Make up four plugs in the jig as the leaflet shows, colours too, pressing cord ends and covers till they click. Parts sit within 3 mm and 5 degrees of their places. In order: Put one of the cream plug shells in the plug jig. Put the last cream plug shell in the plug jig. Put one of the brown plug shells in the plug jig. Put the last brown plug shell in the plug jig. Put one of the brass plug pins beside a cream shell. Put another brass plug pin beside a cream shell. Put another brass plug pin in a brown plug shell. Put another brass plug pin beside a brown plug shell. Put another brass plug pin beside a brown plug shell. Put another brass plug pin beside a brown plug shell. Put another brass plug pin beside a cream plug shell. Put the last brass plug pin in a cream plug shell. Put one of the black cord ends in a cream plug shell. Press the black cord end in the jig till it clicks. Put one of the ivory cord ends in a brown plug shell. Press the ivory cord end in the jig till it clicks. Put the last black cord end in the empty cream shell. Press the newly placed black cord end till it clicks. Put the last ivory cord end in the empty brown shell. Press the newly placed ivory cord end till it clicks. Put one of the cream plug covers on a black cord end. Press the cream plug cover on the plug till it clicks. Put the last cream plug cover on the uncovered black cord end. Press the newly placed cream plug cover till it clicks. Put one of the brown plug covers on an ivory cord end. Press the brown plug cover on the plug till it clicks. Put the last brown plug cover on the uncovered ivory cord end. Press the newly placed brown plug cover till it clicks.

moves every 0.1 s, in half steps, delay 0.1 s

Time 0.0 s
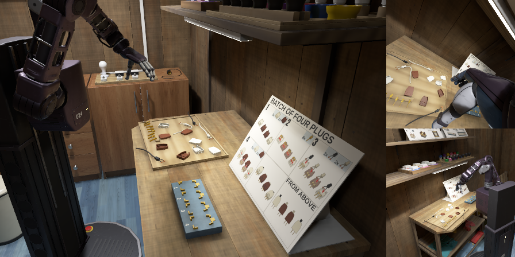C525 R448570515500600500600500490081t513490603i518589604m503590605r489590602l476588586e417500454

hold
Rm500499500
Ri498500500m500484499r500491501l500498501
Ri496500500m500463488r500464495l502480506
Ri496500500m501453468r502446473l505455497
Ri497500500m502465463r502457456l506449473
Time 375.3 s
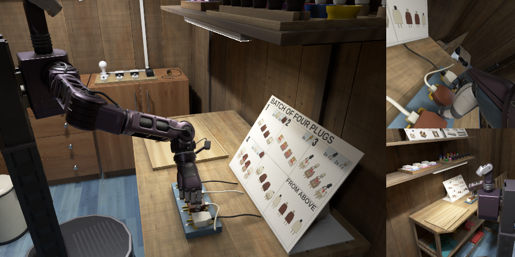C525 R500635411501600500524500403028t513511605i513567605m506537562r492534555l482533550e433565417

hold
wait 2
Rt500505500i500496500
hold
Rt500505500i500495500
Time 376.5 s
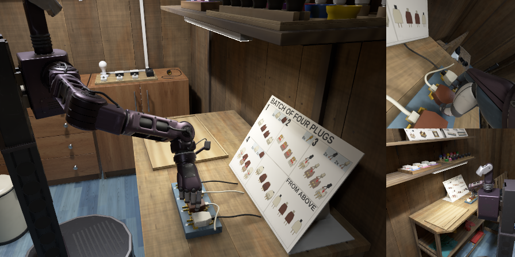C525 R500635411501600500524500403020t513517605i513562605m506537561r492534554l482533549e433565417

R499498502i501492499m500500497l500500498
R499496504r500500498
Rm500500497r500500498l500500498
R499496502
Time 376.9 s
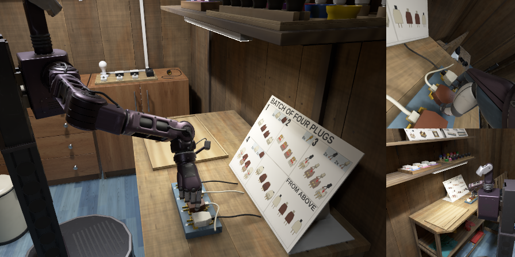C525 R500634411501600500524500403019t512517605i513562605m506537558r492534552l482533547e433565417

R498494501m500500497r500500498l500501498
hold
hold
Rm500501499r500501499l500501499
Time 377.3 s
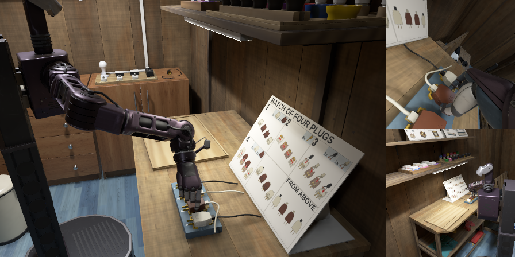C525 R500634411501600500524500403019t512517605i513562605m506537554r492534550l482534545e432565416

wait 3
Rr499501499
hold
hold
R501500502500502500500
R501504502
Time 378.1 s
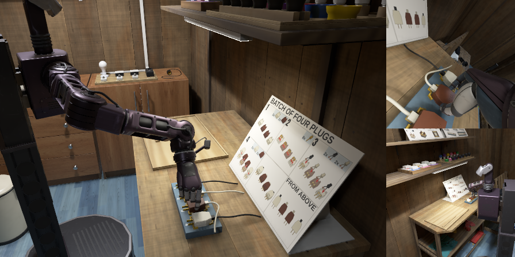C525 R500634411501600500524500403020t512517605i513562605m506538554r491535548l482535544e432565416

hold
R498502501
hold
hold
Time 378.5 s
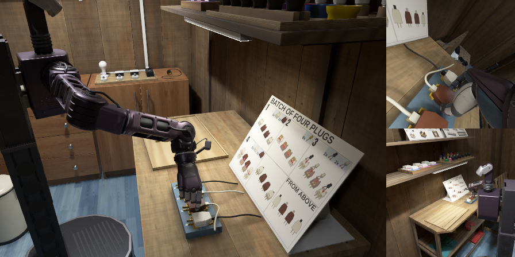C525 R500635411501600500523500403020t512517605i513561605m506538554r491535548l482535544e433565417

hold
Rt500504499i500496499
Rt500501500i500500501
Rt500498500i500502500
Rt500496500i500504500
Rt500495500i500505499m500499502r500500501l500500501
Rm500499505r500500503l500500502
Rt500498500i500502500m500500505l500498504
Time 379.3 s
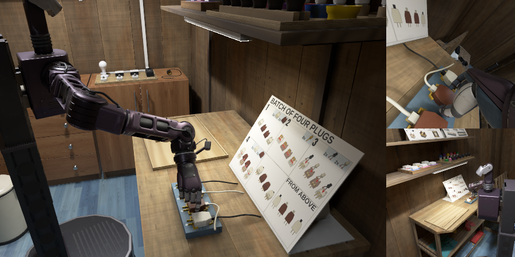C525 R500635411501600500523500403026t512513605i512566605m506537554r491535548l482535544e433565417

Rm500500505r500500503l500499503
R499496502i500499500m500500504l500500502
R499492502r500500502l501500501
R499484502l501500501
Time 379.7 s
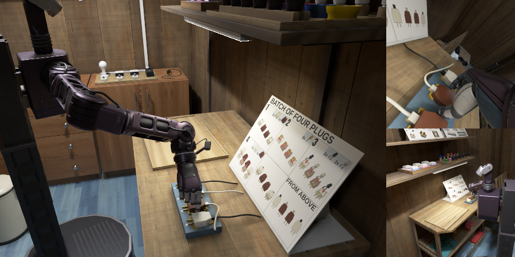C525 R500634411501600500523500403028t512511605i512567605m506537561r491535552l481534548e433565417

R499478502r500500502
R501480502l500500501
R501488502
Rr500499501
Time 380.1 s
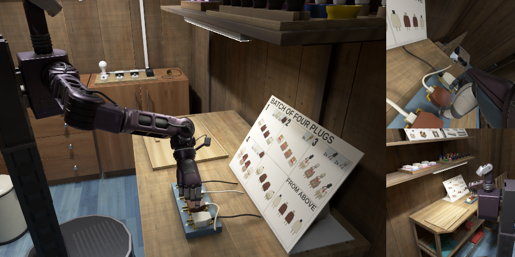C525 R500631411501600500523500403028t512511605i512567605m506537562r491535554l482534549e432564416

hold
hold
R498482501
R498466501
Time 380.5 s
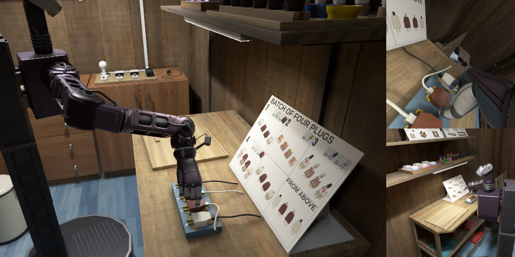C525 R500630411501600500523500403028t512511605i512567605m506537562r491534555l482533549e432564416

R496456501
R494446500
R490438501e495428503
R485434500e493428504
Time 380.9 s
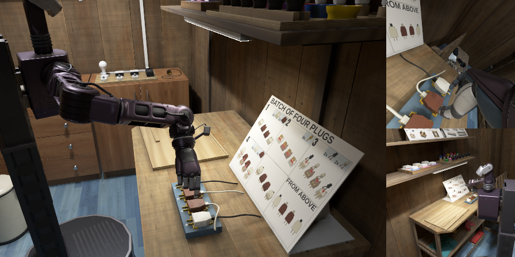C525 R499621411501600500523500403028t512511605i512567605m506537562r491534555l482533549e430559415

R475438498e482430503
R465448495500500500500e471430501
R461468492e474438505
R465484493e479450506
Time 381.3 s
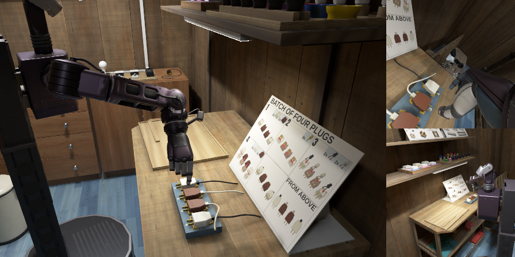C525 R493609409501600500523500403028t512511605i512567605m506537562r491534555l482533549e425541416

R479494497e491474504
hold
hold
hold
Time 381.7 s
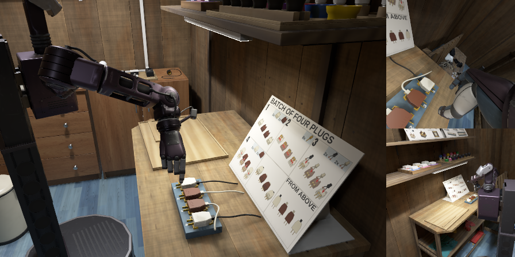C525 R490608409501600500523500403028t512511605i512567605m506537562r491534555l482533549e423537416

hold
hold
hold
hold
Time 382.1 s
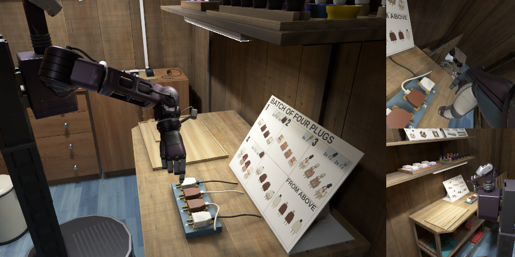C525 R490608409501600500523500403028t512511605i512567605m506537562r491534555l482533549e423537416

hold
hold
hold
hold
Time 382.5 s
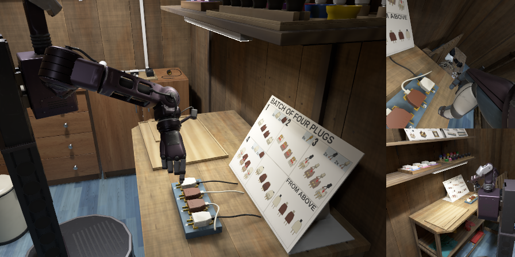C525 R490608409501600500523500403028t512511605i512567605m506537562r491534555l482533549e423537416

done
